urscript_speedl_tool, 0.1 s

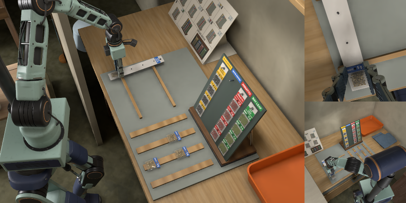R -192 1249 1116, 0 100 0, 37 0 -93, 36. Base. Camera 1303, -2 80 60, 100 3 0

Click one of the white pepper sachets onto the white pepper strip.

speedl(in_tool([0.002, 0.004, 0.012, 0.00, 0.00, 0.00]), a=5)
rq_move(150)
set_base([0.000, 0.000, 0.00])
